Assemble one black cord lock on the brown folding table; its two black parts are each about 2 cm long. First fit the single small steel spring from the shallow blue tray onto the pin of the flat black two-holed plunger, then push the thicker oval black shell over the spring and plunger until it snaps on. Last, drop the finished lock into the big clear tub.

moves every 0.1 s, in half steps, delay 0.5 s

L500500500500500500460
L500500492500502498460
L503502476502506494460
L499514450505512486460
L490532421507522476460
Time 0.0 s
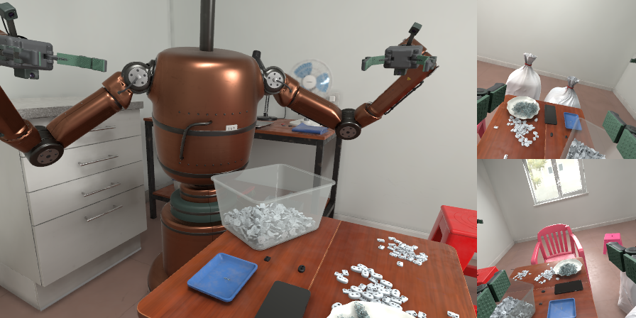C514 R421490404592513463463497407138e345550480 L604485462446523419417498555138e614538563

L476556402510530469460
L460574396512536463460
L444588401512538463460
L433594410510540465460e494478395
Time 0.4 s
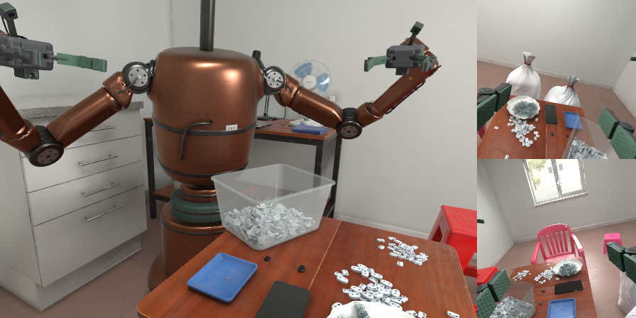C514 R421490404592513463463497407138e345550479 L605486458444526421419500558119e616535560

L427598418510540467460e484490395
L422600423510540469460
L420602427510542471500
L418604433508542472500
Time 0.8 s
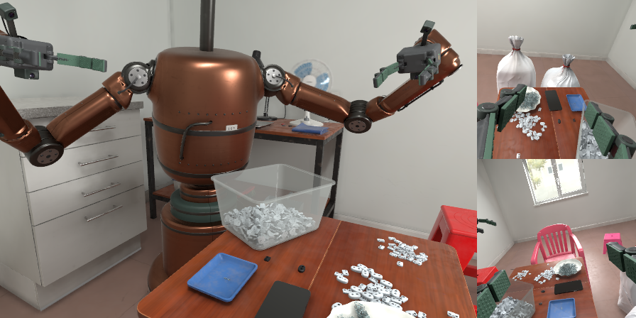C514 R421490404592513463463497407138e345550480 L599497441436543437434511574083e619526544

L417606437507542476500
L415606441507542476500
R500498502 L415604445509544478500
L413606449509544480500
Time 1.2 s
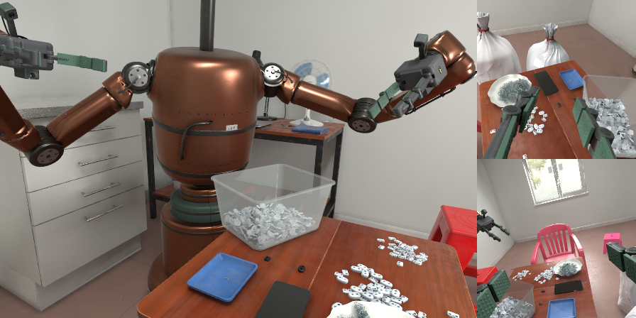C514 R421490404592513463463497407138e345550480 L586515427432559457458516589047e615525525

L413606453509544482500
L410608459509544484500
L410608463507542486500
L410610467509542488500
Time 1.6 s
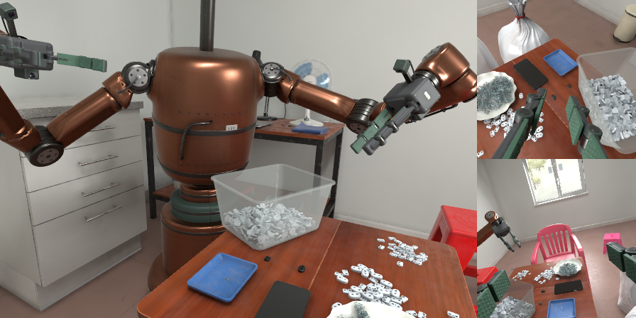C514 R421490404592513463463497407138e345550480 L571534415432571479486515598034e607525507

L409612475509542488500
L409612481509542490500
L412608495506536492500
L417600509506528494500
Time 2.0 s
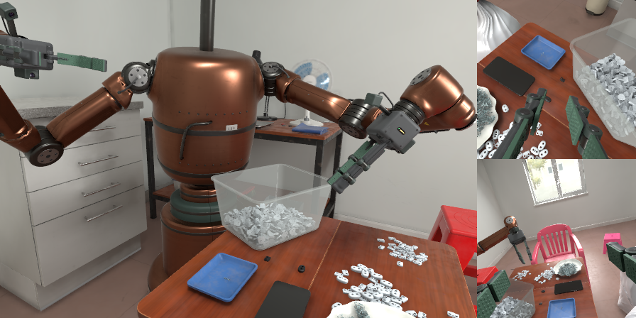C514 R421490404592513463463497407138e345550480 L555554407436577502515509598034e594524490

L437580520502516496500
L457554524
L479530519e503536516
hold
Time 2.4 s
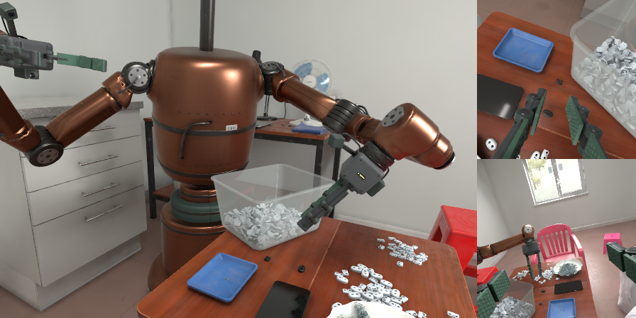C514 R421490404592513463463497407138e345550480 L539574404443579523540502592034e577524475

L498504504
L500500502
hold
hold
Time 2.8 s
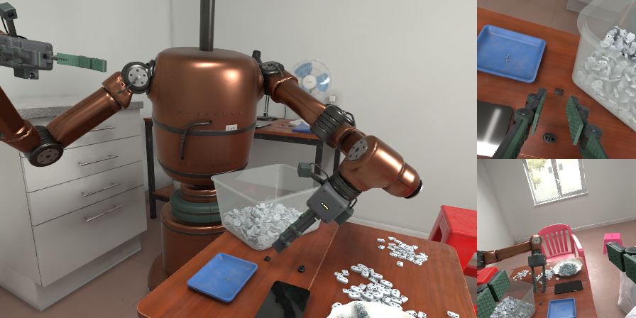C514 R421490404592513463463497407138e345550479 L530585407447580528547500588034e572530475

hold
L487520509500500500492
L477540521
L470550526
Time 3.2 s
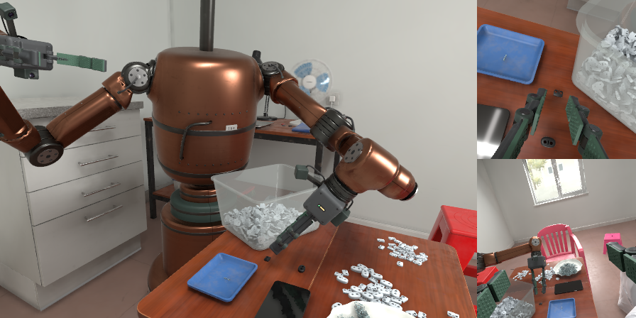C514 R421490404592513463463497407138e345550480 L530586408447580528546500589034e572531476

L473542520500498500500
L481532513
L487524509
L494514506
hold
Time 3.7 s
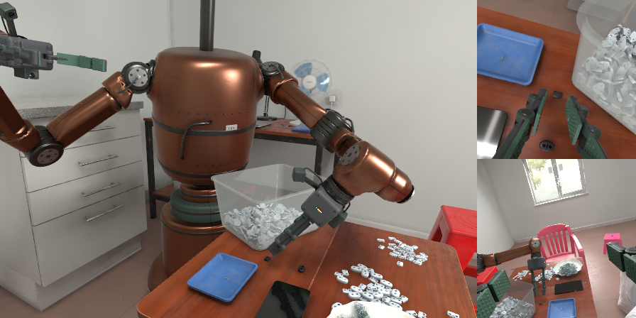C514 R421490404592513463463497407138e345550480 L527590410447580528546500589026e572535478

hold
hold
L500500502
L500496502
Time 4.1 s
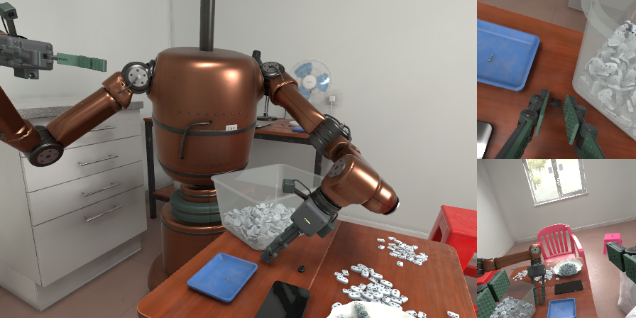C514 R421490404592513463463497407138e345550479 L524596412446580527546500589026e572539480

L498496502
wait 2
L500500500
L500504500
hold
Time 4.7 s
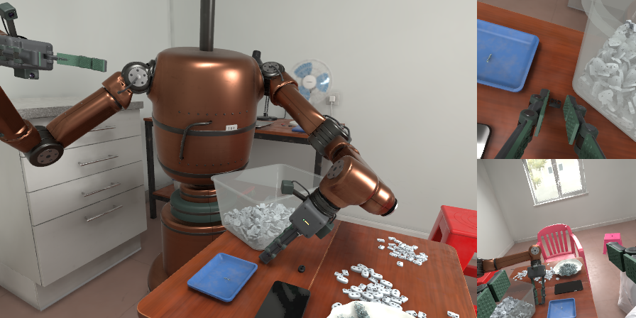C514 R421490404592513463463497407138e345550480 L523596412447580527546500589026e572539480

L500504502
hold
hold
L500502502500502500484
hold
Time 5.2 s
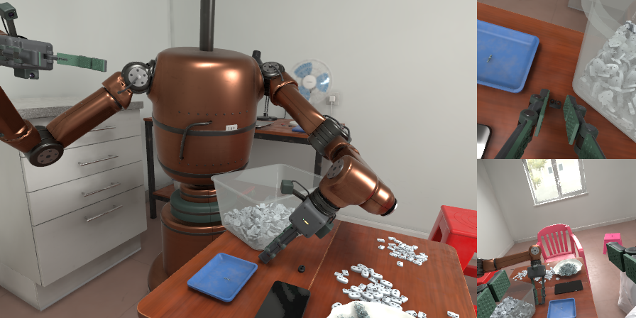C514 R421490404592513463463497407138e345550480 L523596412446580527546500589026e572539480

hold
hold
hold
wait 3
R506506500500500500460 L504494496
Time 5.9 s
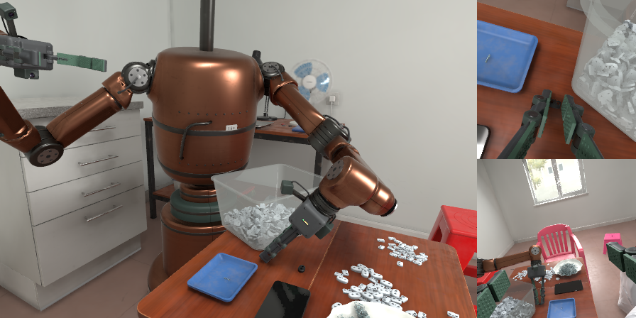C514 R421490404592513463463497407138e345550479 L523596412447580528546500589018e571539480

R516518499500500500460 L510482493
R534540496500500500460 L525452483500494500500
R556566493500500500460 L537418476500486502500
R577590492500500500460 L546392471498468504500
R589606491500500500460 L544384472498448508500
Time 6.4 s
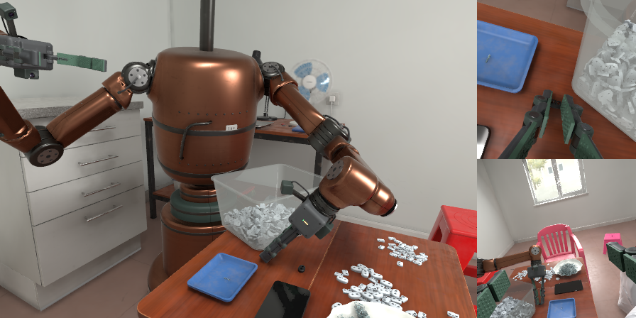C514 R421490404592513463463497407138e345550480 L523596412447580528546500589017e571539480

R593612491504500498460 L539386476499432514500e573516562
R593610491514502497460 L531394482501424520500
R585600491532506494460e539540514 L527402486503424524500
R571586492551510491460e522520505 L523408487502424528500
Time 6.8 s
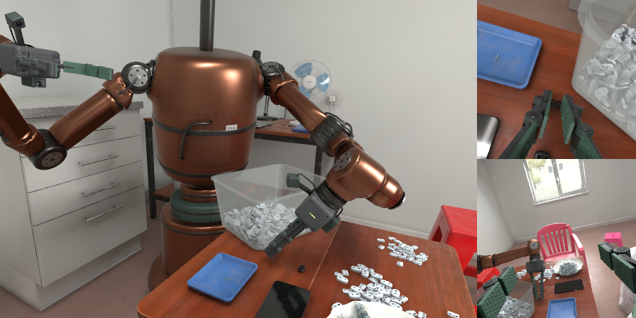C514 R426496403592513463463497407116e347554481 L527589410446580526543500590017e574535479

R556572493565514490460e508504496 L519412489504426532500
R548564493571516488460 L517416491504428536500
R544556495573518488500 L515418491506432542500
R542554494573520486500 L514422493505434546500
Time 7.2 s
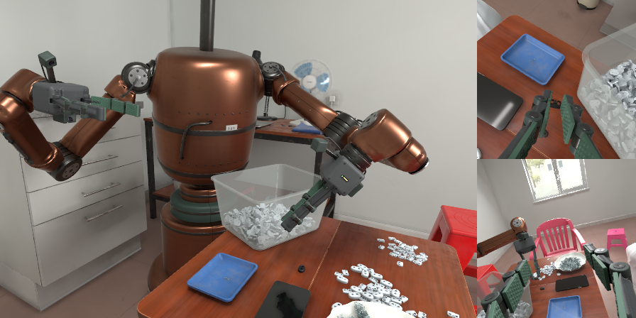C514 R444517401592513463463502407075e358566486 L534567405434575499502503600017e588537491

R538550496573522486500 L514426493505436550500
R536550496573524486500 L512428495503438552500e492560568
R534546496571524486500 L512430495503442556500
R534546496571526486500e519502477 L510434495503446560500
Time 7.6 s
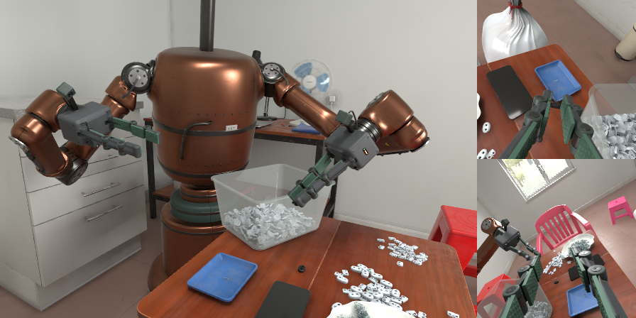C514 R455531400590521463457539419039e359567485 L538552403429563469458497591017e595544505

R534544496569528486500e525506477 L510436495500450562500
R534542496569530488500e527508478 L510440497498454566500
R532542496567530488500 L508442498498456568500
R530542496567532488500 L508446498496460570500
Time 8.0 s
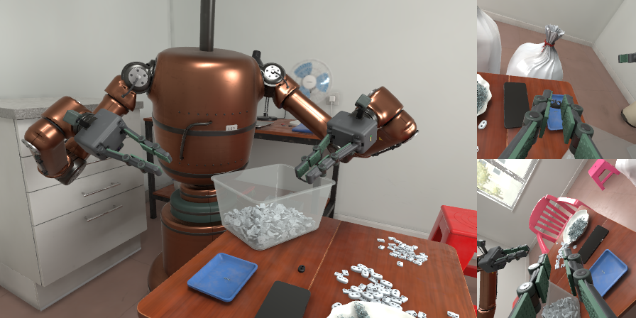C514 R462540399587531463453573450022e360566482 L540538402430543443430477568017e595553517

R530542496567534486500 L506452498494466570500
R530540496567536486500 L506462500492470566500
R532542496567538488500 L504474500491478556500
R530540496565540488500 L504484500494484540500
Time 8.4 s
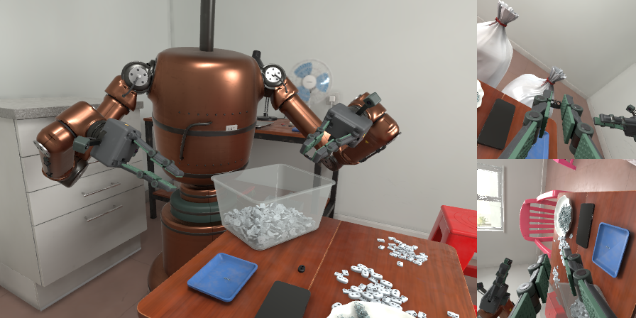C514 R468548398584540463455589494022e365567478 L542527401439518423427449545017e588564525

R530542496563542488500 L502492500495492524500
R530540496563542488500 L500496500497496512500
R530542496561544489500e561522491
R530540496561544489500
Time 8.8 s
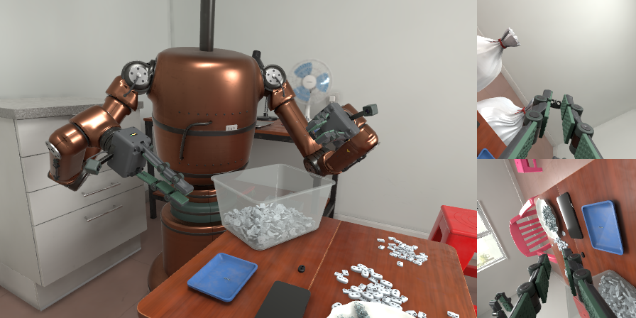C514 R474555397580548464466586539022e372570475 L543519401455493411446423534017e574575531

R530542496559546489500
R530542496559548487500
R530544496557550489500
R532548496557552489500
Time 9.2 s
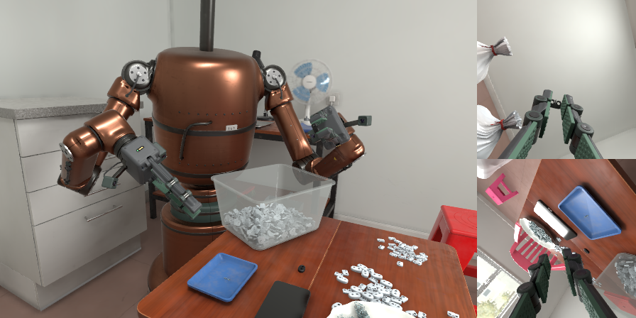C514 R479563396575556465487565575022e381573473 L544518401461484409456417534017e569579532

R534552494551548491500
R539558492541540492500
R535558492528528496500
R528550494
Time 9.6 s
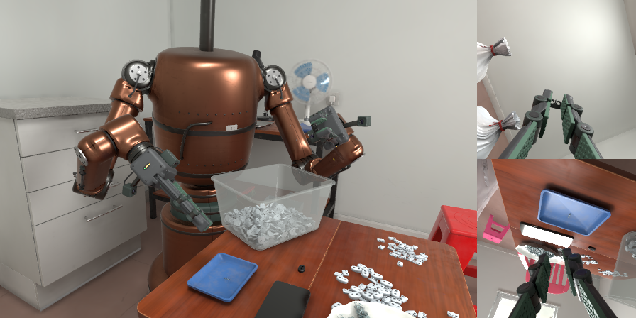C514 R484570396570563466511538592022e390576473 L544518401461484409456417534017e569579531

R516534495
R506518498
R502506500
hold
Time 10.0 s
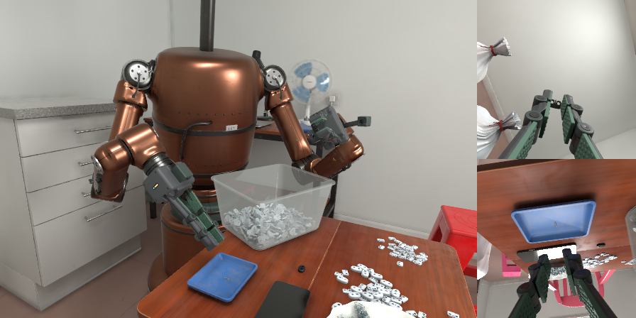C514 R491580394564570468542504591022e403579475 L544518401461484409456417534017e569579531

hold
hold
R504518498500500500487
R508534496500502500500
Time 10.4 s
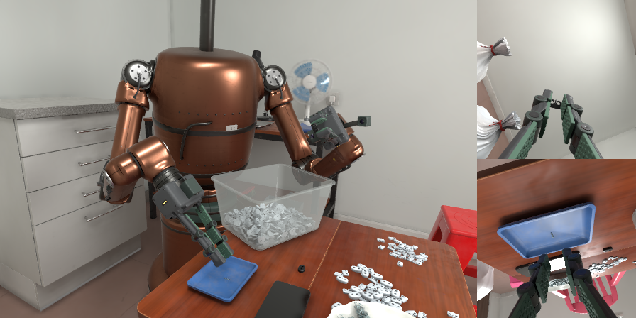C514 R494586393563571468545500589022e405580476 L544518401461484409456417534017e569579531

R512546495
R514540495
R510532495
R506526496
R502516498
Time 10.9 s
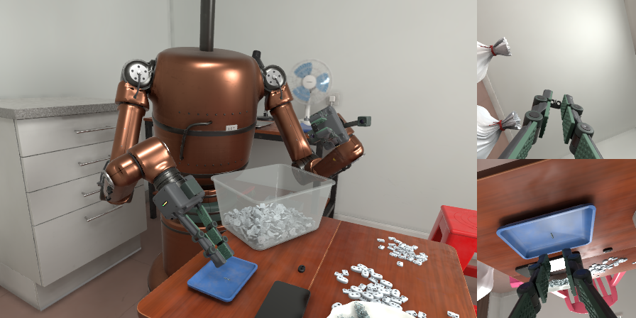C514 R494588393563571468545500589019e406581477 L544518401461484409456417534017e569579531

hold
hold
R500506500
hold
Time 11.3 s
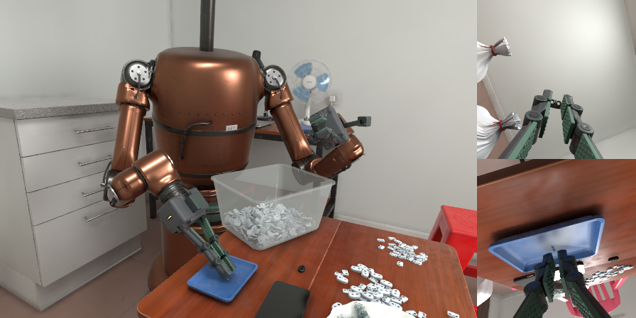C514 R497595392562571468546500589008e407582478 L544518401461484409456417534017e569579531

hold
R500506500500500500497
hold
hold
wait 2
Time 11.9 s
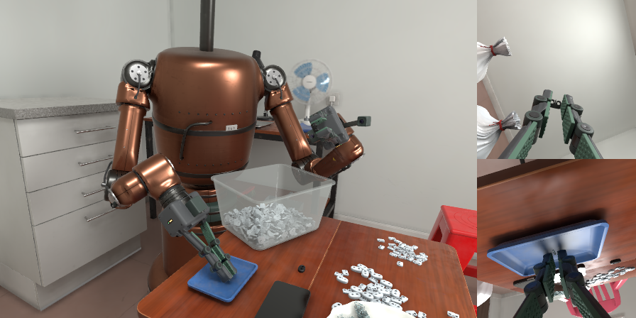C514 R497596392563571467546500589008e407582479 L544518401461484409456417534017e569579531

hold
R498500500
R498496500
R498492500
